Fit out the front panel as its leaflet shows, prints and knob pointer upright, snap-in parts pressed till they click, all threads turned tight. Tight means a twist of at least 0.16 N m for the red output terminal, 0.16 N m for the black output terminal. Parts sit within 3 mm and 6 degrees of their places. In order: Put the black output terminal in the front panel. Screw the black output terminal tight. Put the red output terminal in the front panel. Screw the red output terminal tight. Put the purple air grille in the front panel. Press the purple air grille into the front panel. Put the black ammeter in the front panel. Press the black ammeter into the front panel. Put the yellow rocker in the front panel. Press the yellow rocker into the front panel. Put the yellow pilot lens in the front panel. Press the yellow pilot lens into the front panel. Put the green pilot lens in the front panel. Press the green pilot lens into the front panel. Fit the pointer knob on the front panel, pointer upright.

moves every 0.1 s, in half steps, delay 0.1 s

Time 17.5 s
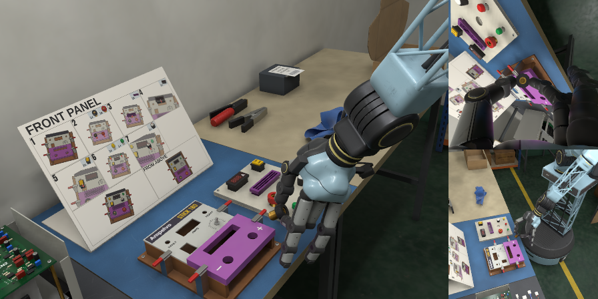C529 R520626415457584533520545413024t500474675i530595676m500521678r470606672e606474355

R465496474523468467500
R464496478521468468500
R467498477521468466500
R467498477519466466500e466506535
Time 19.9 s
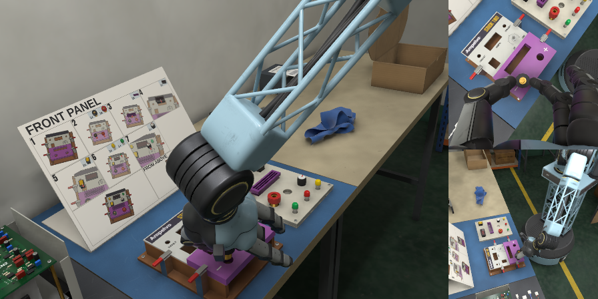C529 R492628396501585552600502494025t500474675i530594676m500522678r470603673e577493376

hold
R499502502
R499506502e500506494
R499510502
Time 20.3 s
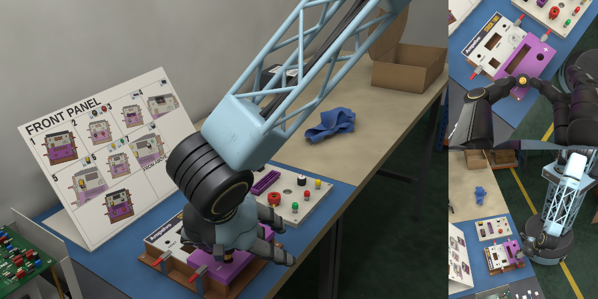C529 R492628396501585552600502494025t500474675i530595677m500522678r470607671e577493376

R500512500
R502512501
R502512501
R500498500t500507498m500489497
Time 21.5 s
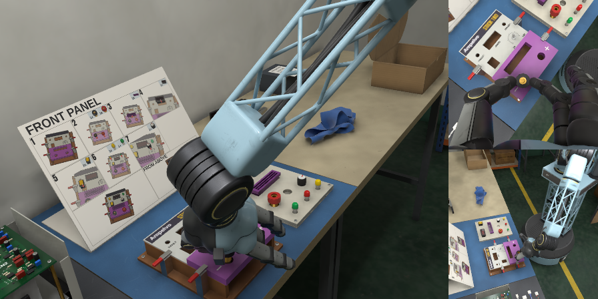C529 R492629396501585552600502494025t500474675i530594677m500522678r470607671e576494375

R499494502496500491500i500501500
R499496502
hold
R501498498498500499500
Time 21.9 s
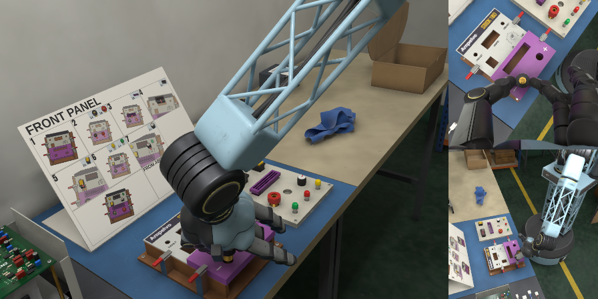C529 R492629396505586551600497494025t500473676i530595677m500522678r470607671e575494377

hold
hold
R499502502
R500506500
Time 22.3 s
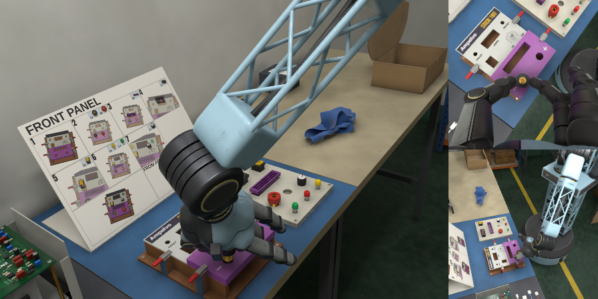C529 R492629396505586550600497494025t500473676i530595677m500522678r470607671e575494378

R499510502
R500510500
R500510500
R500508500
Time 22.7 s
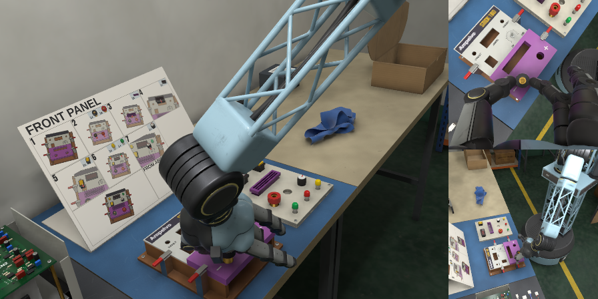C529 R492631396505586550600497494025t500473676i530595677m500522678r470607671e574495378

R500510500
R500508500
R502510501
R502508501
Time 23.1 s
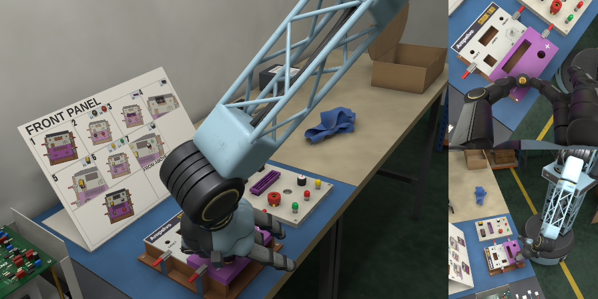C529 R492633396505586550600497494025t500473676i530595677m500522678r470607671e574497377

R502508501
R500498500t500508498
Rt500509497m500491497
hold
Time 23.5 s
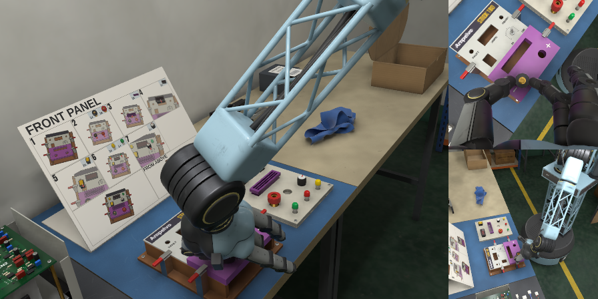C529 R492633396505586550600497494025t500473676i530595677m500521677r470607671e573497377

Rm500490497
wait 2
Rt500506498m500493498
Rt500502500m500498500
Rt500499500m500501500
hold
R502500501t500499500m500501500
Rm500501500
Rt500497500m500503500
Rt500495500i500511494m500506500r500506495
Rt500494499i500517491m500506500r500511491
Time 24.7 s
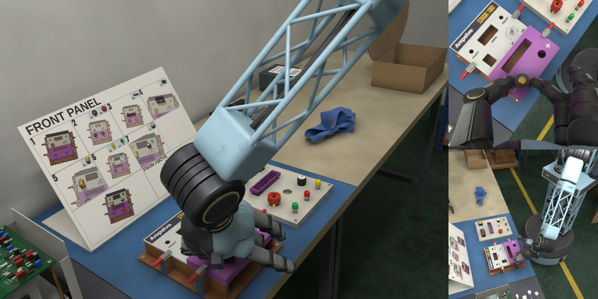C529 R492633396505586550600497494029t500471676i530595677m500524678r470607671e574497377

Rt500497500i500521487r500509493
Rt500500499i500519487r500509493
Rt500501500i500513489r500515488
Ri500509493
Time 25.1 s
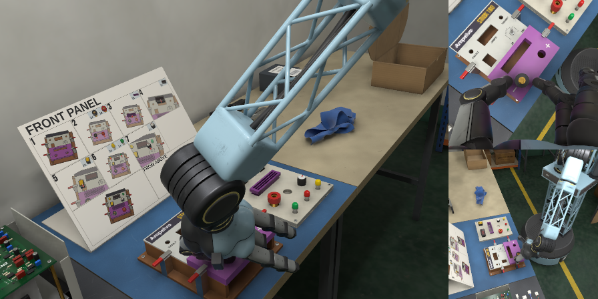C529 R492633396505586550600497494039t500467676i530618663m500529678r470612667e574497377

Rr500511491
hold
R499498502495504503500i500504496
R501496504488506505500
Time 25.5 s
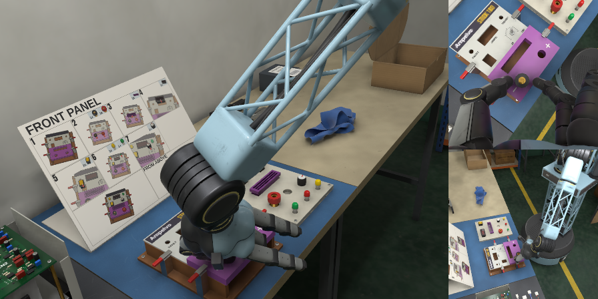C529 R492633396505586550600497494039t500467676i530622660m500530678r470624657e574496378

R500496506480510507500
R500496506473512509500i500505496
R500498508469516508500
R500496506467516508500i500504496
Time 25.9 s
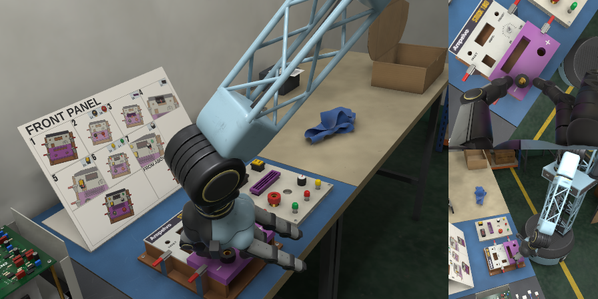C529 R492633397504592539599501488039t500467676i530622660m500530678r470625657e574492384

R502498507467516508500i500501499
R500498506467516508500
R502500507469516506500
R500498508472514505500
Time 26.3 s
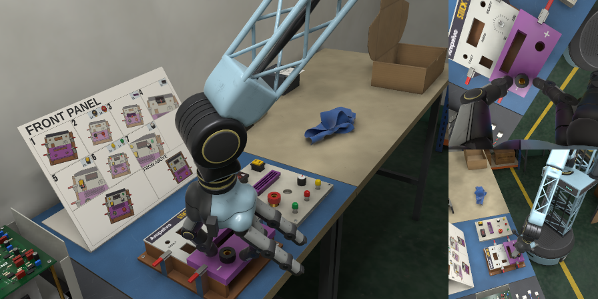C529 R492633397501599516597503475039t500467676i530625656m500530678r470625657e575485402

R500500506476510504500
R501500504483508502500
R501500502489504501500
hold
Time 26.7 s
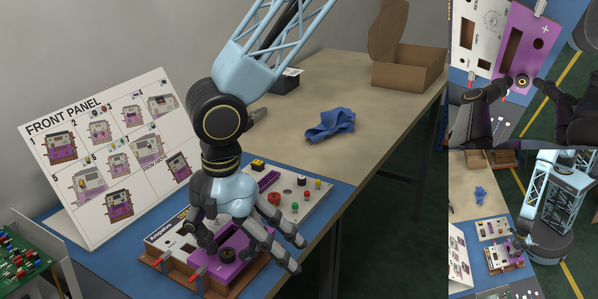C529 R493633398499600502595501468039t500467676i530625656m500530678r470625657e575483411

R500500500
hold
hold
hold
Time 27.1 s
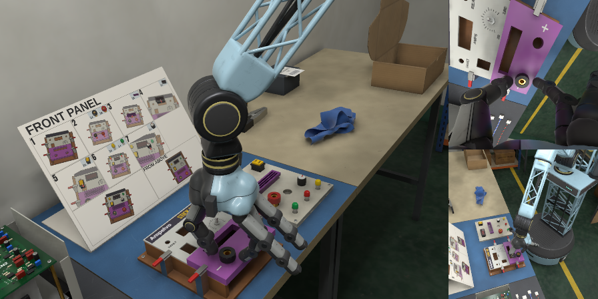C529 R493633398499600501595501468039t500467676i530625656m500530678r470625657e575483411

hold
Rt500501500m500498500
R498500499501502498500t500504500m500495500
hold
R498502499500504500500t500504500m500495500
Rt500504500m500495500
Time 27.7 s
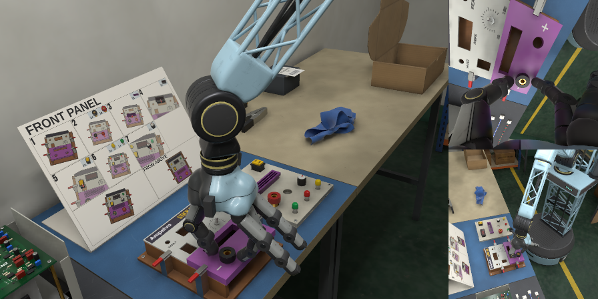C529 R492633398500600501594501467033t500470676i530625656m500526678r470625657e574484411

R502500501500502500500t500504500m500495500
R500500500500502500500t500504500m500495500
R500500500500506500500t500502500i500499501m500496499
R499502502500526500500t500507498i500495505m500489496r500497503
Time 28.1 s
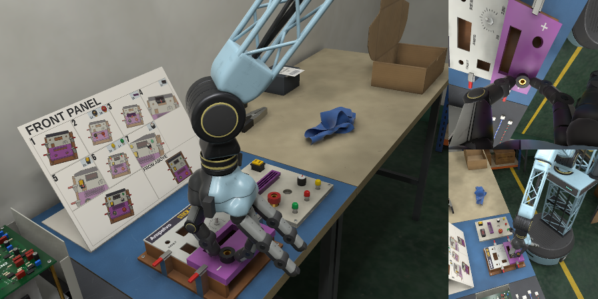C529 R492633398499600501594501465026t500473676i530625656m500523678r470625657e574484411

R499502502500548500500t500511496i500493506m500481492r500492506e501500471
R500502500500576500500t500512496i500492506m500480492r500492507
R500500500500596500500t500513496i500490508m500479492r500492506
R500500500500608500500i500493505r500492506
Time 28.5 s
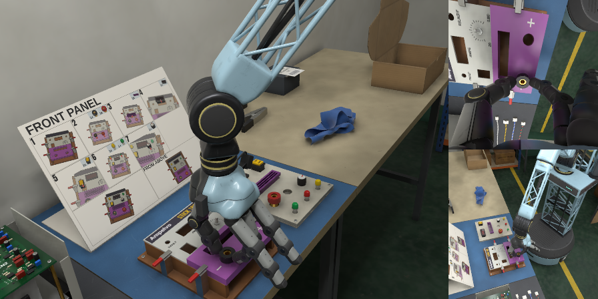C529 R492633398500600501573501432024t500474675i530615665m500521678r470618663e575484404

R499500502500610500500i500496503r500492506e506506444
R499500502500610500500i500497502r500492505
R501500502500608500500i500497502r500492505
R501500502500608500500i500498501
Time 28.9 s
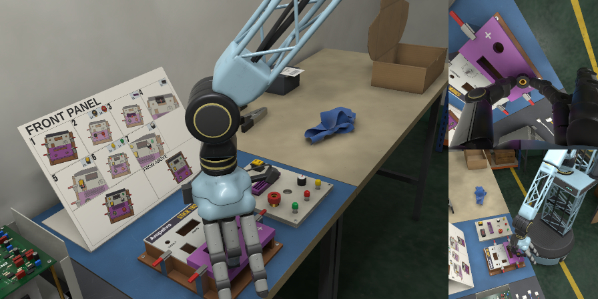C529 R492633398500600500505500400024t500474675i530609669m500521678r470608670e576485394

R502500501501608498500r500493504e506512444
R502500501501608498500i500498501r500494503
R502500501500608500500i500496502
R502500501500606500500r500496502e507516448
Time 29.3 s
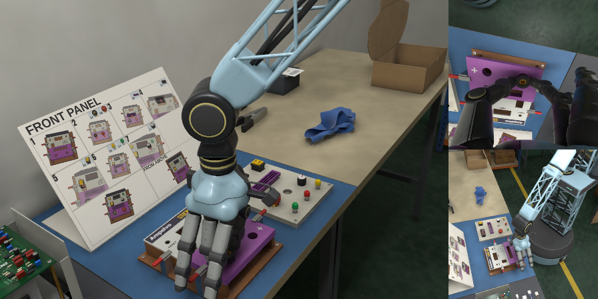C529 R492633398500600500435500424024t500475675i530607671m500522678r470601674e577487384

R501500502500604500500i500496502r500496502
R502500501501604498500i500496502r500496502
R502500501501602498500i500496502
R502500501501600498500e507524448
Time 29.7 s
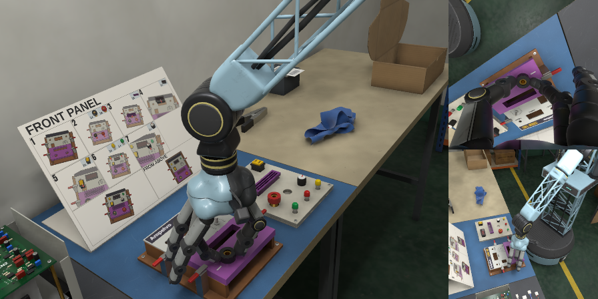C529 R492633398499600499402499479024t500475675i530602673m500522678r470597676e578490377

R502500501500600500500i500496502r500498500
R502500501500600500500
R502500501500600500500e508526454
R502500499501598498500
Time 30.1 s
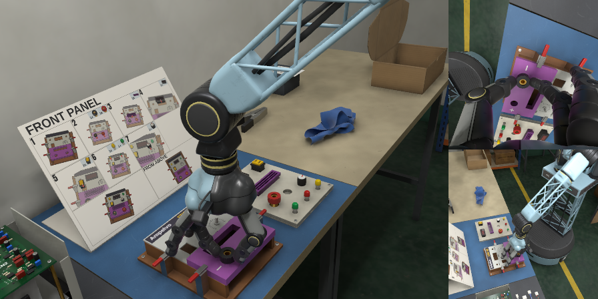C529 R492633398499600500412499547024t500475675i530598675m500522678r470594676e580494367

R502500499501598498500
R502500501500596500500e507528458
R502500501500596500500
R502500499500596500500
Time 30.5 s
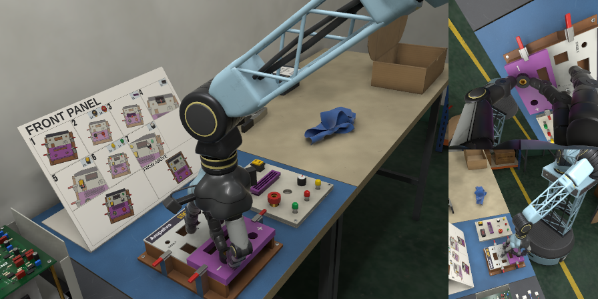C529 R492633398499600500462500593024t500475676i530597676m500522678r470594676e581500359

R500500500500594500500e505530466
R500498500500592500500
R501500498500592500500e504532468
R500500500500592500500
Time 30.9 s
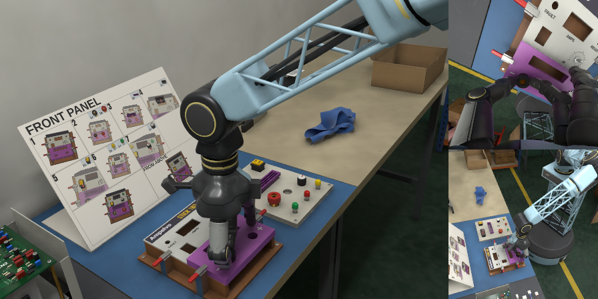C529 R492633398499600501527500596024t500475676i530597676m500522678r470594676e582506352

R500500500500592500500e505532472
R500500500500592500500
R500498500500592500500e505532474
R500500500500592500500
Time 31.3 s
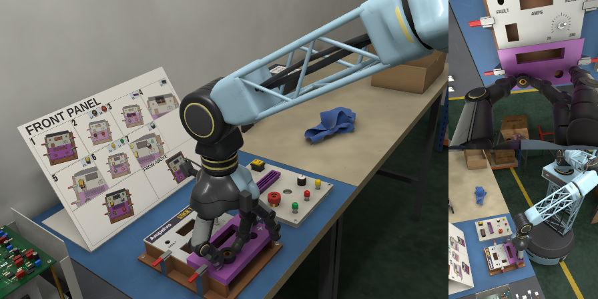C529 R492633398499600501584500554024t500475676i530597676m500522678r470594676e583514345

R500500500500592500500e504530478
R500498500500592500500
R500498500500586500500e503528482
R500500500500574500500
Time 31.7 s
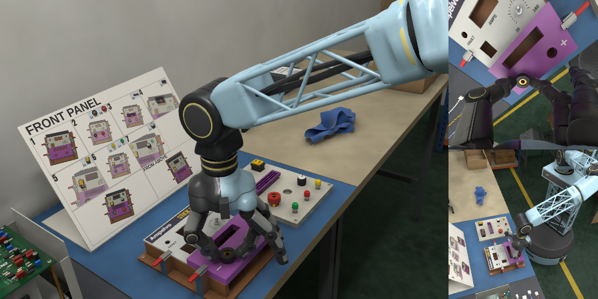C529 R492633398500600501600500500024t500475676i530597676m500522678r470594676e584518342

R500498500500554500500
R499498502499528502500
hold
R500498500500500500500
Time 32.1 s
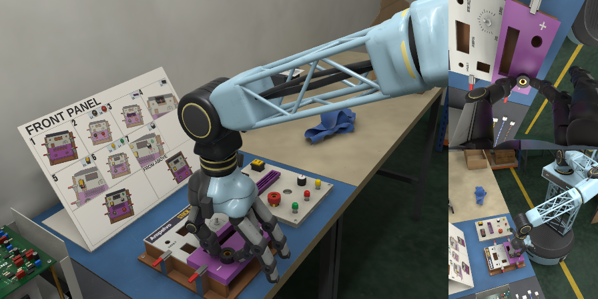C529 R492633398500600501592501461024t500475676i530597676m500522678r470594676e584521340

hold
hold
R500498500500498500500t500510497i500499500m500483494
R500498500500494500500t500504499m500493498
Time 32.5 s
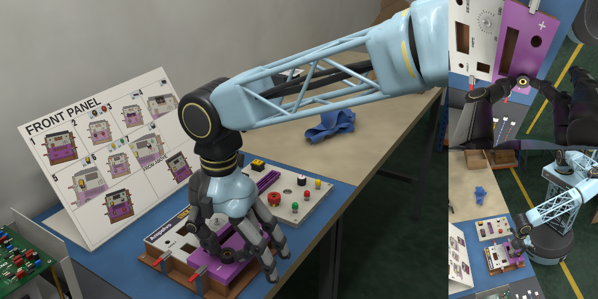C529 R492633398500600501592500461024t500475676i530597676m500522678r470594676e584521340

R500496500500490500500t500499500i500501500m500501500
R502494501500484500500i500501500e500498500
R502494501500462500500t500499500
R502494501500440500500m500500499
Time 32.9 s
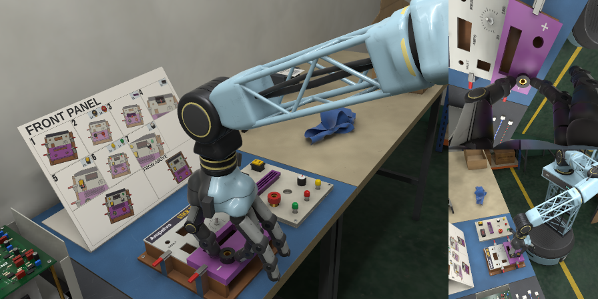C529 R492633398500600501595500470027t500473676i530598676m500524678r470594676e584520340

R500496500500422500500t500498500i500501499m500503500r500502499e498476514
R501498502500414500500t500494500i500509495m500507500r500510495
R502500501500410500500i500516491r500520489
R499498502500408500500t500496500i500516490e497472520
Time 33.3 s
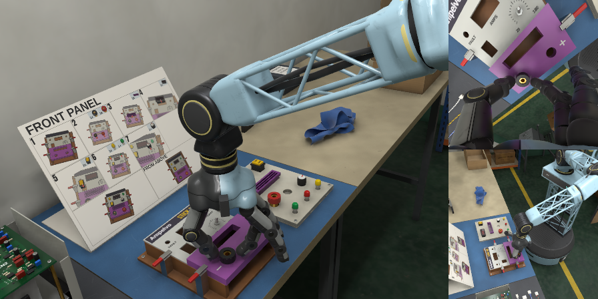C529 R493632398500600501597500524034t500470676i530602673m500528678r470599674e583514344

R500498500500408500500t500499500i500514490m500501500r500519488
R501500498500408500500r500512491
R500500500500408500500i500508494r500509493e497470526
R502498501498406499500
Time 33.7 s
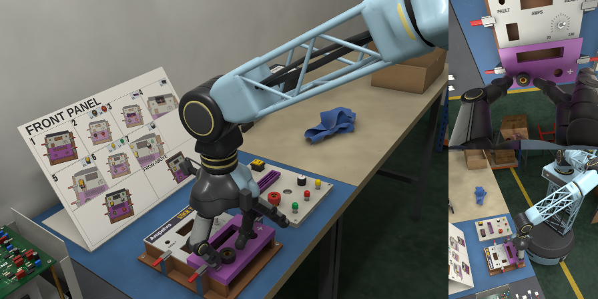C529 R493632398500600501569499572040t500467676i530613666m500530678r470621661e583510347

R500498500500406500500i500506495r500505496e495472528
R499498502500408500500i500505496
R500500500500408500500i500505496
R501500498498406499500e495472534
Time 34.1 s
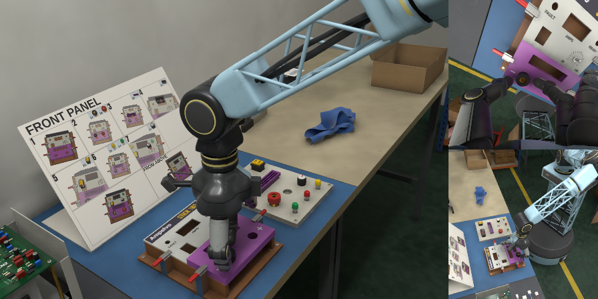C529 R493632398499600501502499600039t500467676i530619662m500530678r470624658e582502355

R502498501500404500500i500505496
R502500501500404500500
R499498502500404500500
R499498502500402500500e494474540
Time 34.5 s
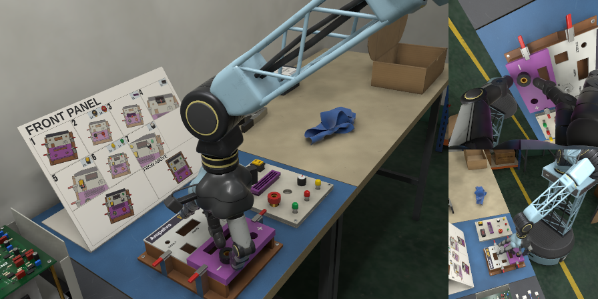C529 R493632398499600501439499579039t500467676i530623658m500530678r470625657e581496363

R500498500500400500500i500502498
R501500498500400500500
R500498500498400499500e493478544
R499500502498400499500
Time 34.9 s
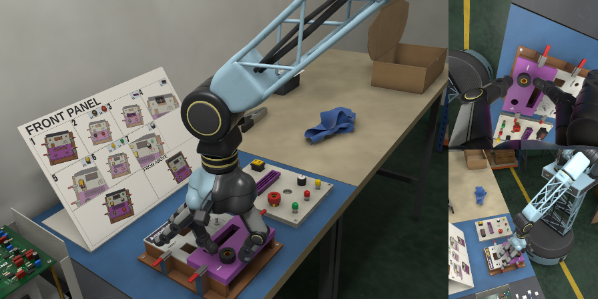C529 R492632398499600501405499530039t500467676i530623659m500530678r470625657e580492369

R500500500500398500500i500503497
R500500500500398500500
R502498501500396500500
R499498502500396500500e494484546
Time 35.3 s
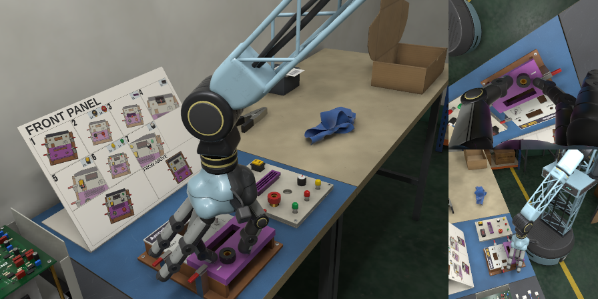C529 R492632398500600500412500452039t500467676i530622659m500530678r470625657e578487381

R499500502500394500500
R500500500500394500500
R500498500500392500500e493490550
R502498501500390500500
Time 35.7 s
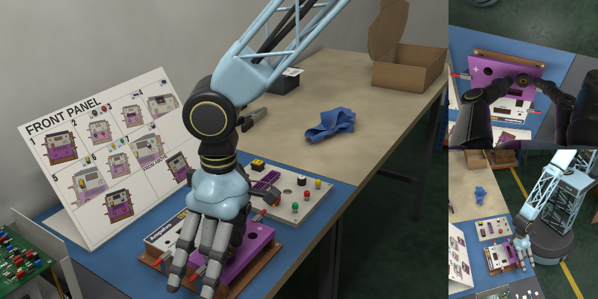C529 R492632398500600501460501408039t500467676i530622659m500530678r470625657e577485388

R500500500500390500500
R500500500499390498500e493494550
R500500500499392498500
R502502499500392500500
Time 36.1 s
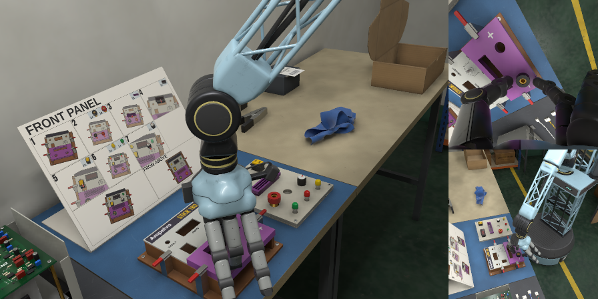C529 R492632398501600501545501410039t500467676i530622659m500530678r470625657e576484401

R502502501500390500500
R501502502498398499500e494500548
R498502501498422499500
R501504498498448499500
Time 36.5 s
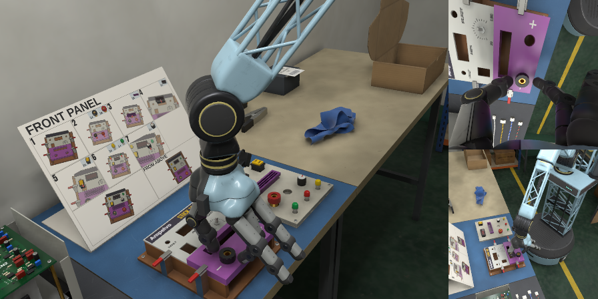C529 R492633398500600501593500463039t500467676i530622659m500530678r470625657e574484410

R501502498500476500500
hold
hold
hold
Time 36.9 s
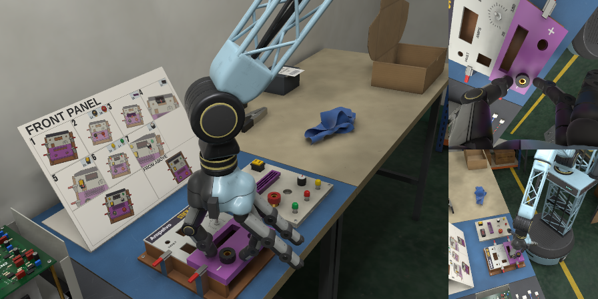C529 R492633398500600502598500479039t500467676i530622659m500530678r470625657e574484411

R501500502499502502500t500502500i500502498m500498500
R500500500499504502500t500505500m500495500
Rt500506500m500495500
R498498499500506500500t500506500i500503497m500495500
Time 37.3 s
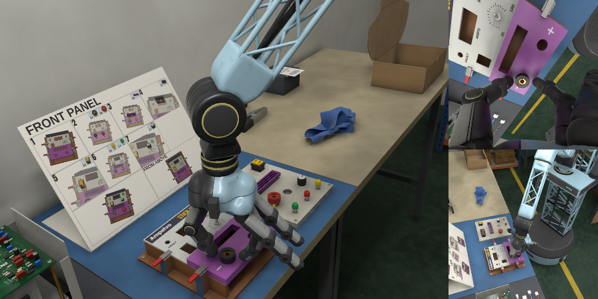C529 R492633398499600501597501477034t500470676i530621660m500527678r470625657e574484411

R499500502500506500500t500506500m500495500
R500500500500506500500t500501500m500495500
R502500501500504500500m500494500
R502500501500508500500t500506498i500503497m500493497r500498501
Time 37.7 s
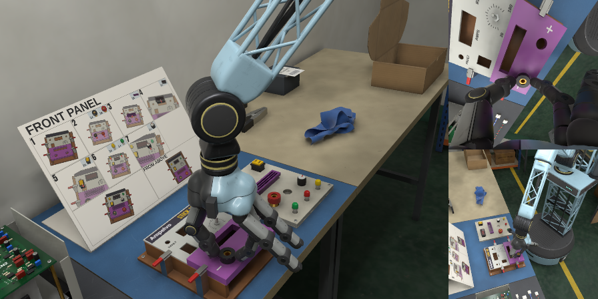C529 R492633398499600501596501473027t500473677i530621660m500523679r470625657e574484411

R499500502500526500500t500512496i500499501m500486494r500495505
R499500502500550500500t500517494i500495504m500481491r500493506
R500500500500576500500t500515495i500493506r500492506
R500498500500596500500i500492506m500480493r500492506e507500450
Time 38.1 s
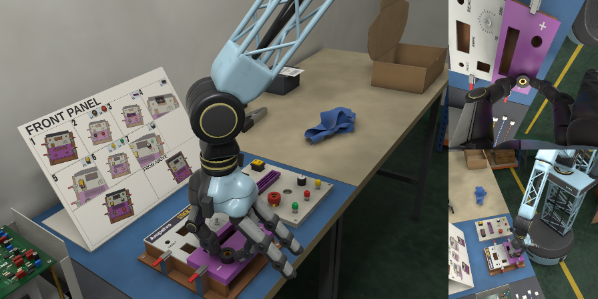C529 R492633398500600501587501451024t500474676i530618663m500522677r470620661e575484407

R500498500500608500500i500492506r500492506
R502498501500610500500i500493505r500492505
R502498501500608500500r500492505
R502498501500608500500i500498501r500492505e506506444
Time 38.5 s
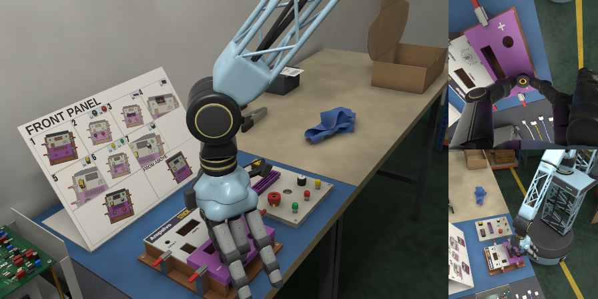C529 R492633398500600500531501405024t500475676i530609670m500522678r470610668e576484397

R502498501500610500500m500480492r500492505
R502498501500610500500i500499500r500492505
R502498501500608500500i500497502r500493504
R502498501500606500500i500495503e508516444
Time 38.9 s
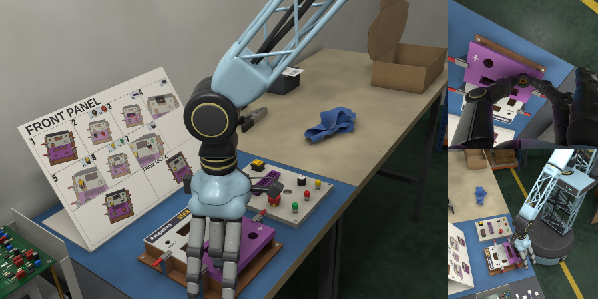C529 R492633398499600500456500410024t500475676i530607671m500522678r470600674e577486387

R502498501501604498500
R502498501501604498500
R502498501500604500500
R502498501500604500500e509518449
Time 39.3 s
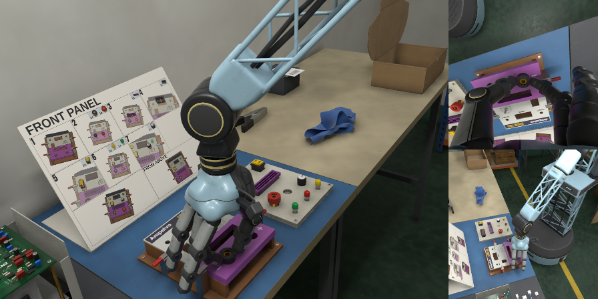C529 R492633398500600500407500463024t500475676i530603673m500522678r470598676e578489377

R502498501500604500500i500498501
R502498501500602500500
R502498501500602500500e509524451
R502498501500600500500
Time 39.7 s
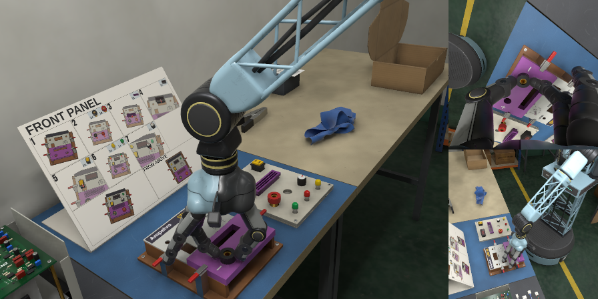C529 R492633398499600500406499534024t500475676i530601674m500522678r470598676e580494367

R502498499500598500500
R502498501500596500500
R502498501500596500500e505532458
R500498500500596500500
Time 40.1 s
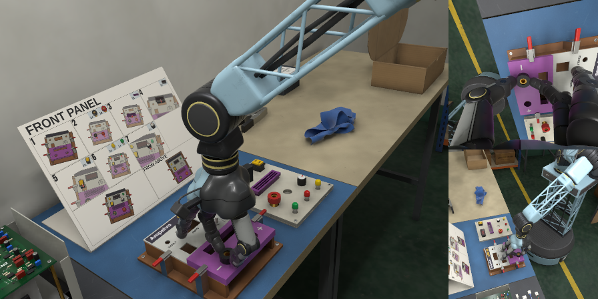C529 R492633398499600500449499586024t500475676i530601674m500522678r470598676e581499359

R502498501500596500500
R502498501500596500500e505532464
R502498501500596500500
R500498500500594500500
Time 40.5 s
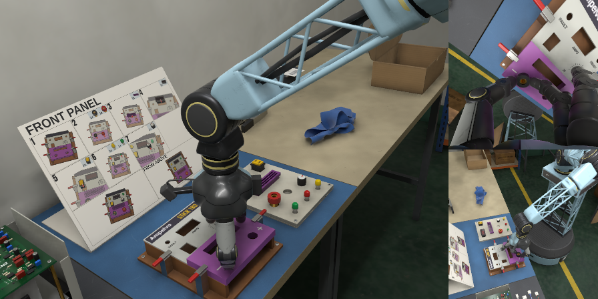C529 R492633398499600501514499599024t500475676i530601674m500522678r470598676e582506351

R500498500500594500500e503532472
R500498500500592500500
R502498501500592500500e505532472
R502498501500592500500
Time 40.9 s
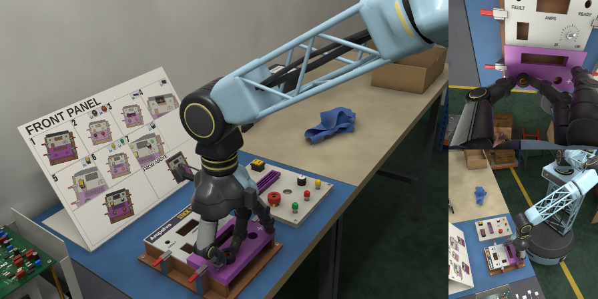C529 R492633398499600501571500570024t500475676i530601674m500522678r470598676e583512346

R502498501500592500500e504532476
R500498500500592500500
R500498500500592500500e503530480
R502496501500584500500
